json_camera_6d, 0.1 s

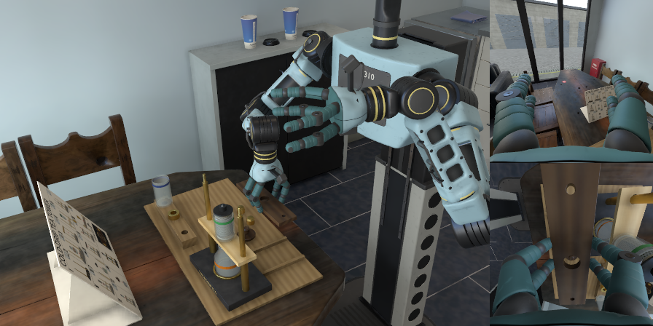R 62 104 1293, 6 86 50, -87 29 -40, 49, tips 18 -32 130, 19 33 131, -19 33 131, -19 -32 131. L 69 -76 797, -99 16 -3, -11 -53 84, 112, tips 19 66 131, 19 -66 131, -19 -66 131, -19 66 131. Base. Camera 992, -6 -86 -51
{"right": {"position": [0.062, 0.104, 1.293], "rotation": [0.487, 0.414, -0.769, -0.872, 0.289, -0.396], "gripper": 0.049, "thumb": [0.018, -0.032, 0.130], "index": [0.019, 0.033, 0.131], "middle": [-0.019, 0.033, 0.131], "ring": [-0.019, -0.032, 0.131]}, "left": {"position": [0.069, -0.076, 0.797], "rotation": [-0.123, -0.835, -0.537, -0.111, -0.526, 0.843], "gripper": 0.112, "thumb": [0.019, 0.066, 0.131], "index": [0.019, -0.066, 0.131], "middle": [-0.019, -0.066, 0.131], "ring": [-0.019, 0.066, 0.131]}, "base": [0.000, 0.000, 0.000]}

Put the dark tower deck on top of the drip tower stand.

{"right": {"position": [0.023, 0.059, 1.246], "rotation": [0.502, 0.410, -0.762, -0.863, 0.298, -0.408], "gripper": 0.035, "thumb": [0.018, -0.007, 0.123], "index": [0.019, -0.007, 0.115], "middle": [-0.019, -0.007, 0.115], "ring": [-0.019, 0.007, 0.115]}, "left": {"position": [0.069, -0.076, 0.797], "rotation": [-0.124, -0.835, -0.536, -0.111, -0.525, 0.844], "gripper": 0.112, "thumb": [0.019, 0.066, 0.131], "index": [0.019, -0.066, 0.131], "middle": [-0.019, -0.066, 0.131], "ring": [-0.019, 0.066, 0.131]}, "base": [0.000, 0.000, 0.000]}
